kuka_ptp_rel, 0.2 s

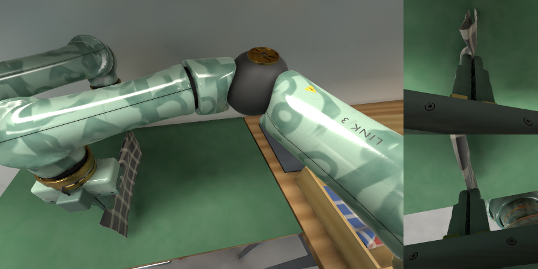R joints 109 -16 -93 87 131 -102 135, 344 161 149, -1 1 -100, -1 -100 -1, 2. L joints 106 28 -93 81 130 -110 89, 575 155 149, 0 1 -100, 0 -100 -1, 2. Torso joints 257. Base. Head -10 46. Camera 180 -14 492, 68 -12 -72, -17 -98 0

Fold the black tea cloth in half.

R: PTP_REL {A1 -1.64, A2 2.12, A3 -0.77, A4 3.26, A5 -3.21, A6 2.13, A7 0.23}
R: GRIP(0.0)
L: PTP_REL {A1 -0.89, A2 -1.67, A3 -0.86, A4 -0.49, A5 -1.68, A6 0.68, A7 0.84}
L: GRIP(0.0)
